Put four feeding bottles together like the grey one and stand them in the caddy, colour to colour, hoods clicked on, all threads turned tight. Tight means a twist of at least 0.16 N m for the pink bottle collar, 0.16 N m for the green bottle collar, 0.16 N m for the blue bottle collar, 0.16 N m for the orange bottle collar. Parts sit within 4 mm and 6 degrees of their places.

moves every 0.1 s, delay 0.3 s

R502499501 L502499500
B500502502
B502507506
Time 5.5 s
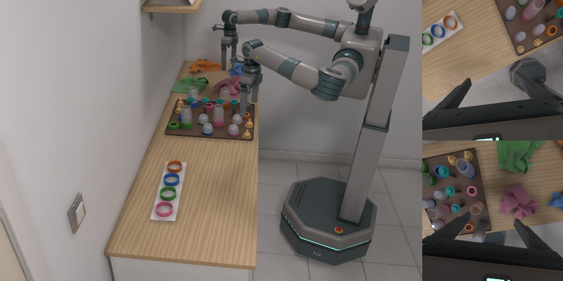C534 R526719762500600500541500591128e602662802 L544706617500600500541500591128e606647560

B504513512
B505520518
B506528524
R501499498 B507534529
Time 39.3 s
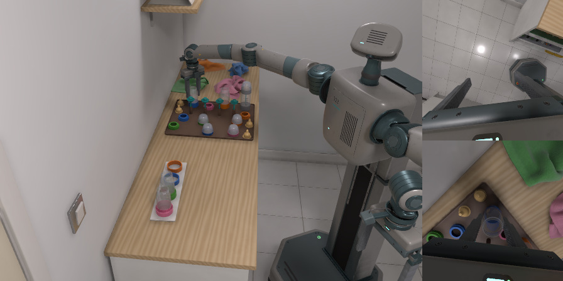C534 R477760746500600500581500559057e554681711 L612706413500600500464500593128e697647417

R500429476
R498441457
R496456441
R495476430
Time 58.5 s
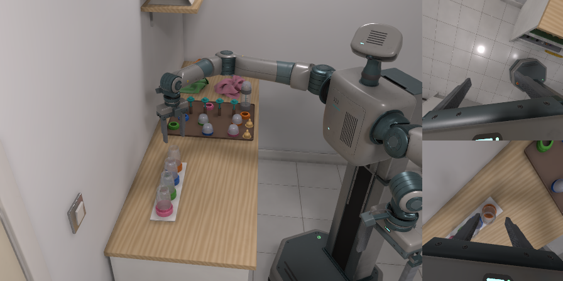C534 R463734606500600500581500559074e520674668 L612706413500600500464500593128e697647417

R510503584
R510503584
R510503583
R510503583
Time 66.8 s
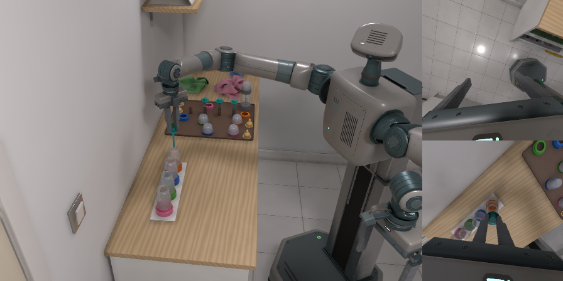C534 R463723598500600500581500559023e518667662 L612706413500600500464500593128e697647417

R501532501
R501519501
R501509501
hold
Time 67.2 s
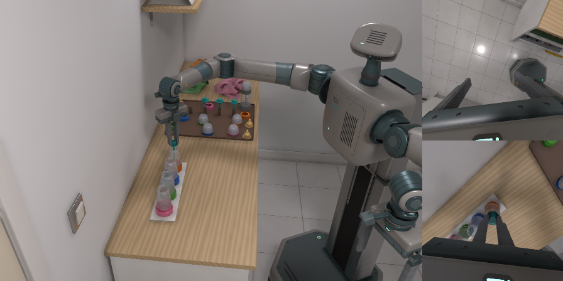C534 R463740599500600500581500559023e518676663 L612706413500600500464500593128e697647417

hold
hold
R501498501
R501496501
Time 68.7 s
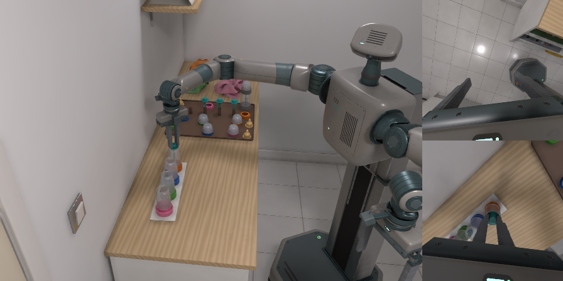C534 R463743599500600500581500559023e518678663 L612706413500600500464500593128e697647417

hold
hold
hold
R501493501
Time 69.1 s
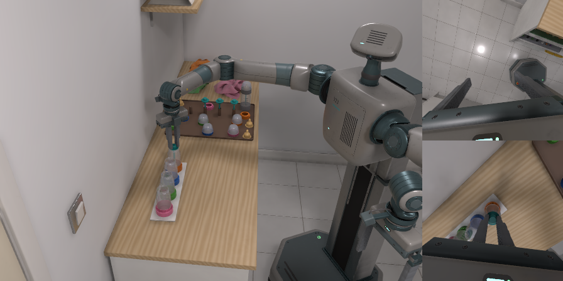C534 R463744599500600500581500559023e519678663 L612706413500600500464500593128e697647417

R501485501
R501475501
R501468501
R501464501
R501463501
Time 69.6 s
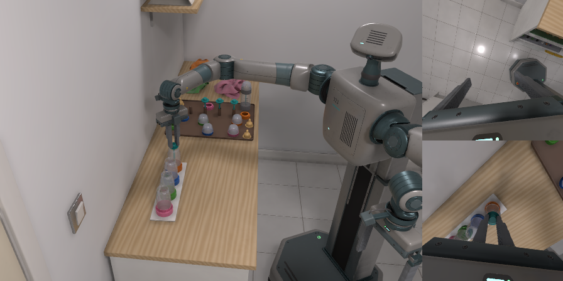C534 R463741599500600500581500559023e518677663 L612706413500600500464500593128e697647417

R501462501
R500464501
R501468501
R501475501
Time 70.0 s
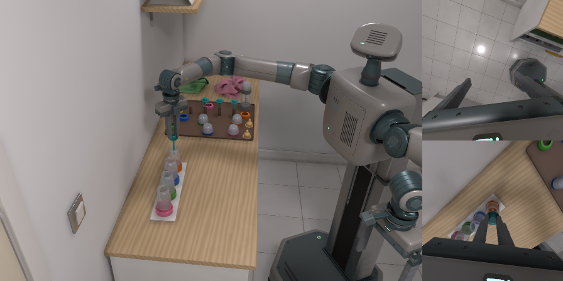C534 R463729599500600500581500559023e518672663 L612706413500600500464500593128e697647417

R501484501
hold
hold
hold
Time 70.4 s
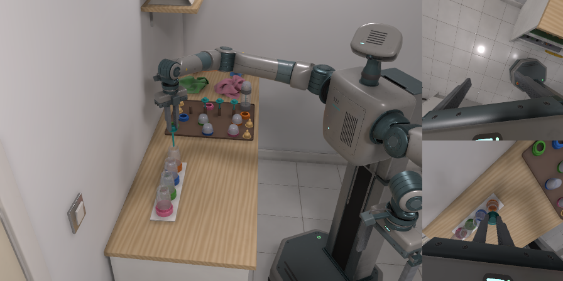C534 R463719598500600500581500559023e518667662 L612706413500600500464500593128e697647417

R501509502e500502500
R501521501e500507501
R501540501
R500554501
R501556502
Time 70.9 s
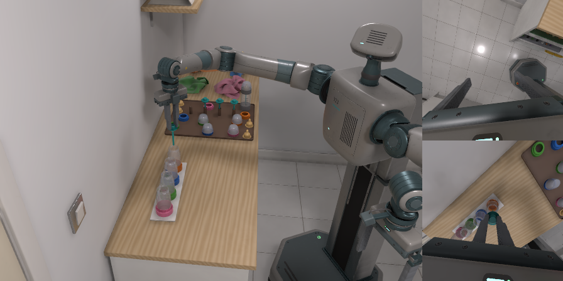C534 R463719598500600500581500559023e518667662 L612706413500600500464500593128e697647417

R501548501
R501532501
R501519501
R501509501
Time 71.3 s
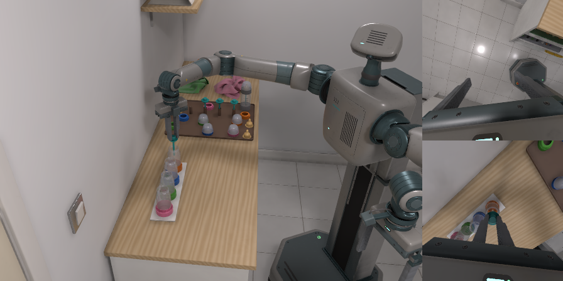C534 R463735599500600500581500559023e518673663 L612706413500600500464500593128e697647417

hold
R501500501
hold
hold
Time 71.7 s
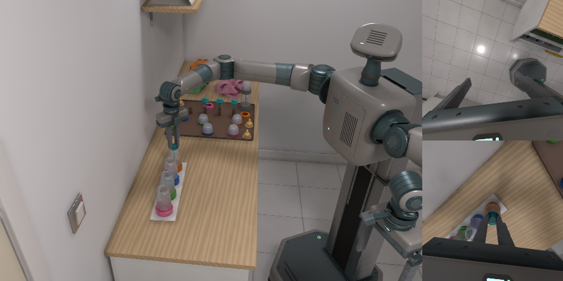C534 R463744599500600500581500559023e519678663 L612706413500600500464500593128e697647417

R501498501
R501496501
R501495501
R501495501
R501496501
hold
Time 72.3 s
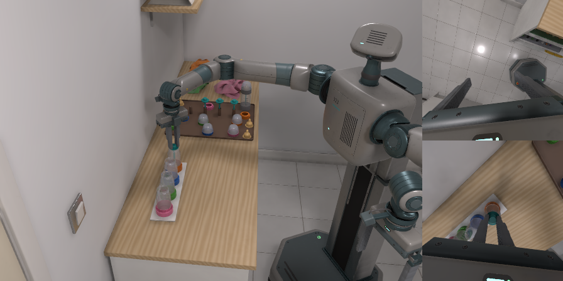C534 R463743599500600500581500559023e519678663 L612706413500600500464500593128e697647417

hold
hold
R500500501
R500502501
R501503501
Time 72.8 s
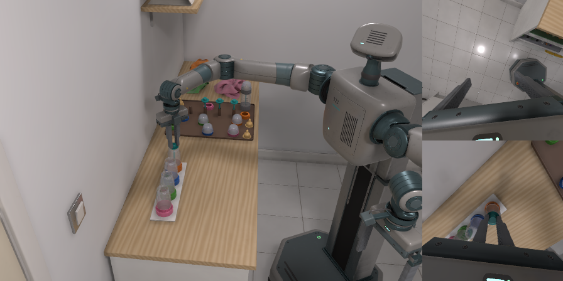C534 R463743599500600500581500559023e519677663 L612706413500600500464500593128e697647417

R501504501
hold
R501503501
hold
hold
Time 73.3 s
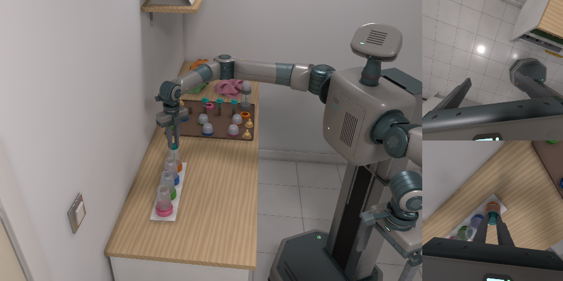C534 R463743599500600500581500559023e518678663 L612706413500600500464500593128e697647417

R501506501
R501510501
R501513501
R501514501
hold
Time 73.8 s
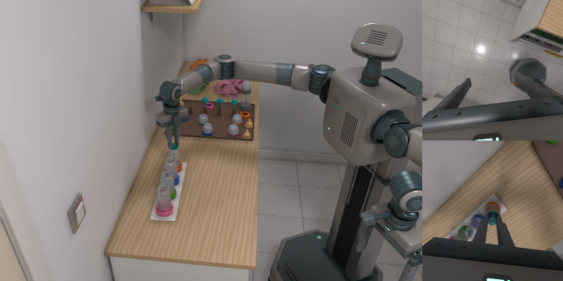C534 R463743598500600500581500559022e518678663 L612706413500600500464500593128e697647417

R501512502
R500512502
hold
hold
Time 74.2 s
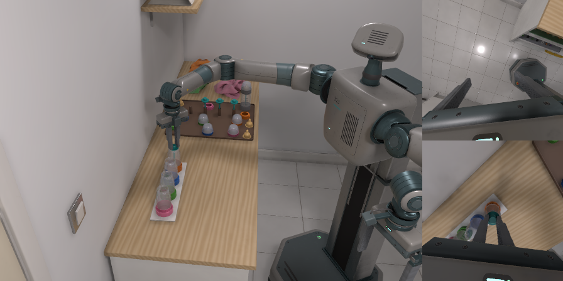C534 R463744598499600500581500559023e518678663 L613706413500600500464500593128e697647417

hold
R501506502
R501501502500500500517
R501500502
hold
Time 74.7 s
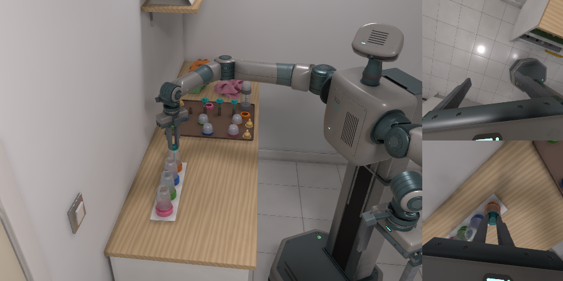C534 R463744598500600500581500559023e518678663 L613706413500600500464500593128e697647417

hold
hold
hold
R501500501
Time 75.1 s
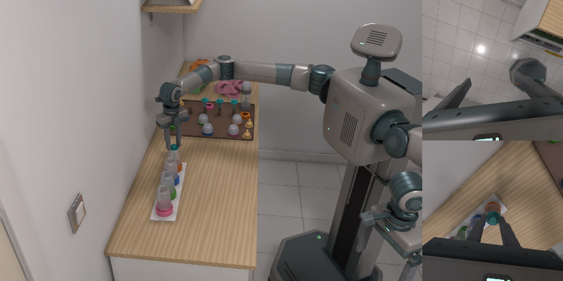C534 R463744598500600500581500559040e518678663 L612706413500600500464500593128e697647417

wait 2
R501491502
R502482507
R507476526
R513478548
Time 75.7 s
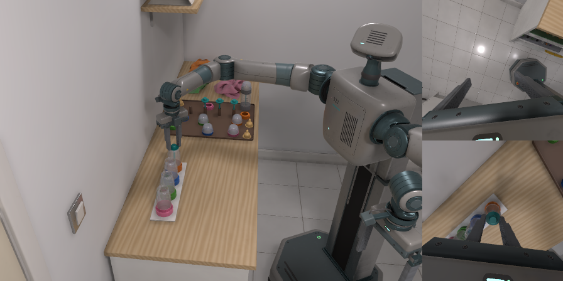C534 R463744598500600500581500559040e519678663 L612706413500600500464500593128e697647417

R518485568
R521492577
R522497579
R522500579
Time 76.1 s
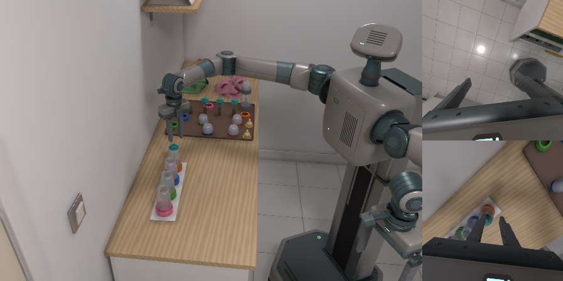C534 R465737608499600500581500559040e521675670 L612706413500600500464500593128e697647417

R522502578500500499500e539498552
R522503579
R522503579
R522503579
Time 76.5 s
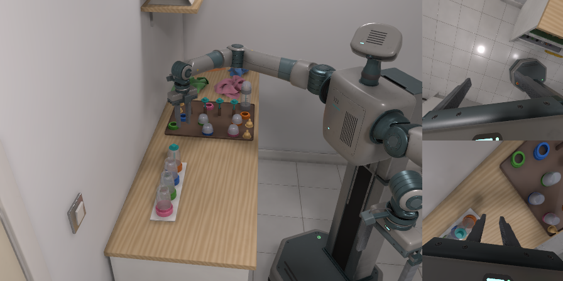C534 R472736635499600500581501559040e533675691 L612706413500600500464500593128e697647417

R522503579
R522503579
R522503579
R522503579
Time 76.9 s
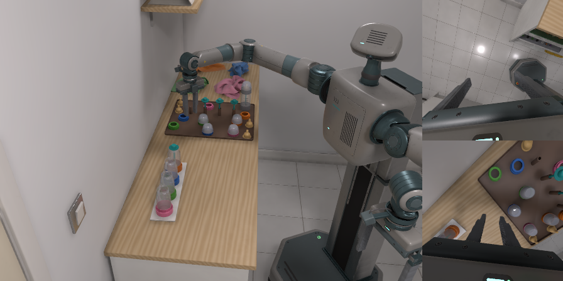C534 R479737662500600500581500559040e549675707 L612706413500600500464500593128e697647417

R522505578
R521506578
R521509576
R520512571
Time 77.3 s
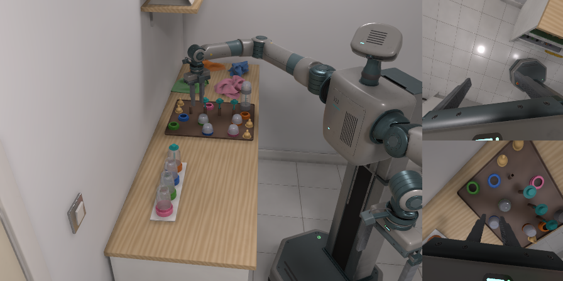C534 R486739690500600499581500559040e564675719 L612706413500600500464500593128e697647417

R516515555
R511515537
R506510518
R503504507
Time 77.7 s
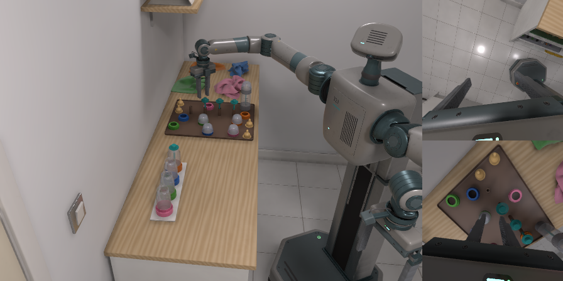C534 R493742715500600499581500559040e576674725 L612706413500600500464500593128e697647417

hold
hold
R501499500
hold
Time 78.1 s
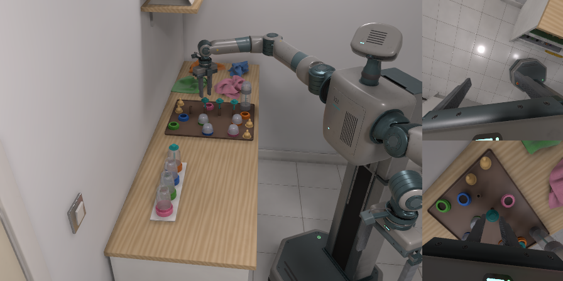C534 R494746722500600500581500559040e579674726 L612706413500600500464500593128e697647417

hold
hold
R500499498
hold
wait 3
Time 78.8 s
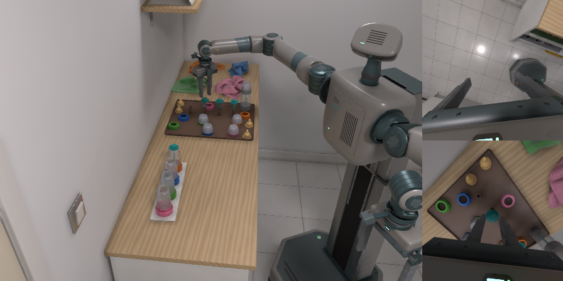C534 R494746722500600500581500559040e579674726 L612706413500600500464500593128e697647417

R502505500
R502512500
R502516500
R501515500
R501510500
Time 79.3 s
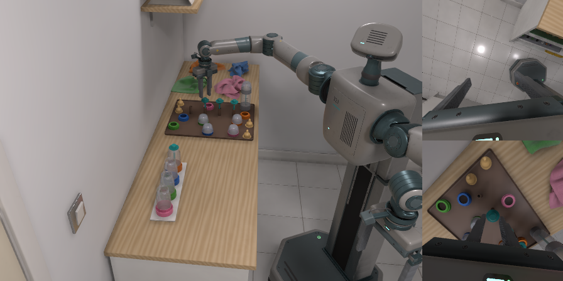C534 R494747722500600500581500559040e579674726 L612706413500600500464500593128e697647417

hold
hold
R501500500500500500480
hold
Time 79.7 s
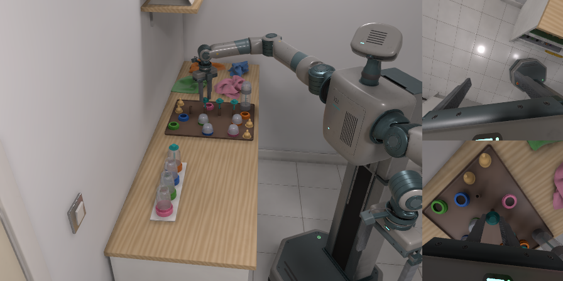C534 R494752722500600500581500559040e579674726 L612706413500600500464500593128e697647417

hold
R501500500
hold
R501500500500500500496
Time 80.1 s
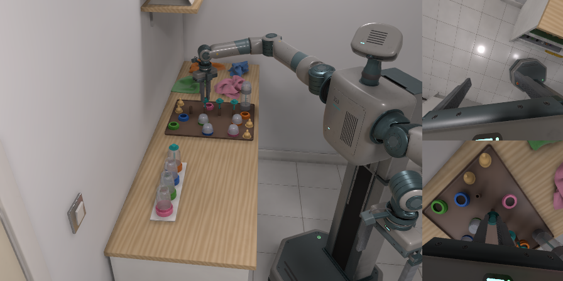C534 R494752722500600500581500559023e579674726 L612706413500600500464500593128e697647417

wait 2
R501491500
R501479500
R501459500
R501444495
R496444476
R490453453
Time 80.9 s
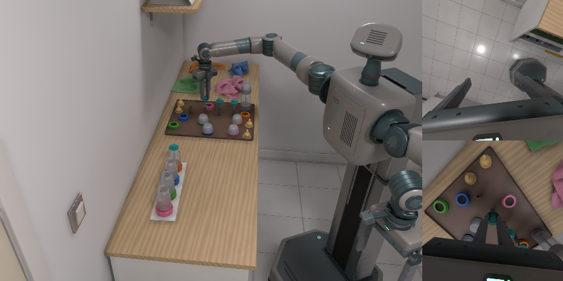C534 R494748722500600500581500559022e579674726 L612706413500600500464500593128e697647417

R485467435
R484476428
R484482425e465498482 Le500500500
R484484424
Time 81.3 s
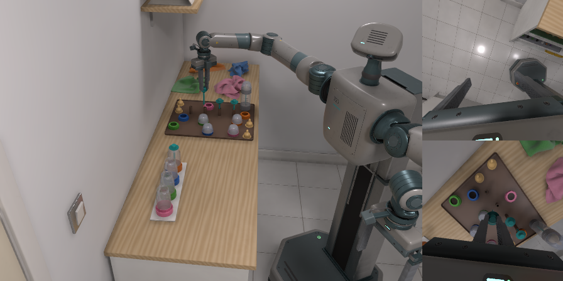C534 R492731712500600500581500559022e577673725 L612706413500600500464500593128e697647417

R484485424
R484487423
R483488423
R483488423
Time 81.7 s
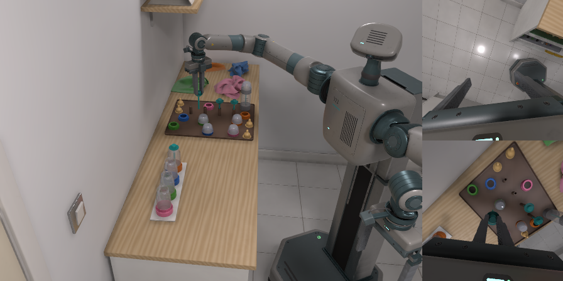C534 R486725686500600501581500559022e565673719 L612706413500600500464500593128e697647417

R483488424
R483488424e457492458
R483488424
R483488424
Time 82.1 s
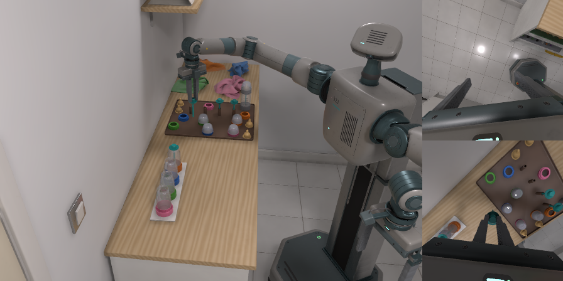C534 R480721660501600501581499559022e550672709 L612706413500600500464500593128e697647417

R484488424
R484489424
R484489424
R483490424
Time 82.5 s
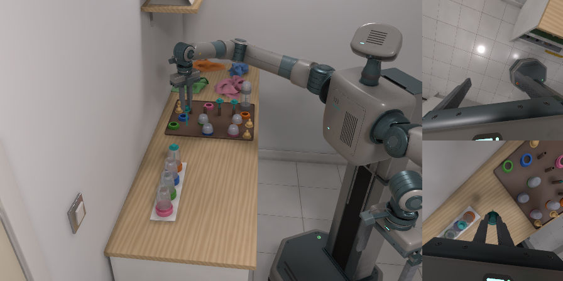C534 R474717633501600500581499559022e535669693 L612706413500600500464500593128e697647417

R483492424
R483495424
R484501426
R485507432
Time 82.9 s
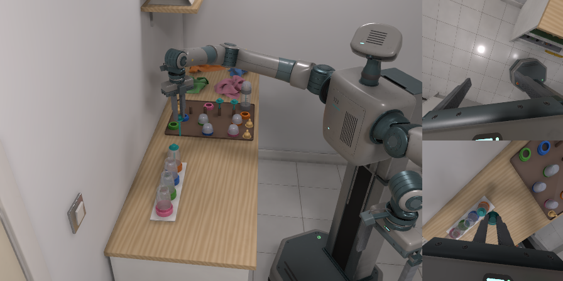C534 R468713607501600500581499559022e523667672 L612706413500600500464500593128e697647417

R489513450
R493515469
R497512487
hold
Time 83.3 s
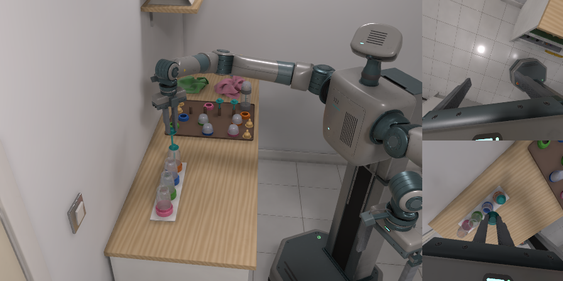C534 R463714581501600501581499559022e515665649 L612706413500600500464500593128e697647417

hold
hold
hold
hold
